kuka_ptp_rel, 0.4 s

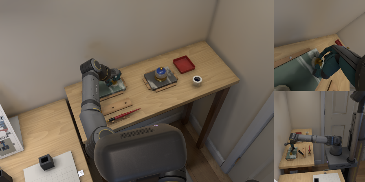R joints -65 61 -86 83 29 70 62, 538 32 26, 1 1 -100, 29 -96 0, 11, tips 13 23 91, 17 55 92, 5 38 53. Torso joints 349. Base. Camera -182 220 941, 55 -23 -80, -41 -91 -2

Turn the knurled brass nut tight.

PTP_REL {A1 5.58, A2 2.29, A3 0.83, A4 -8.56, A5 0.50, A6 10.00, A7 10.34}
GRIP(0.0)
SET_thumb({thumb_x -0.3, thumb_y -1.7, thumb_z 0.9})
SET_index({index_x -0.7, index_y 0.9, index_z 0.6})
SET_middle({middle_x 0.0, middle_y -0.1, middle_z -0.9})
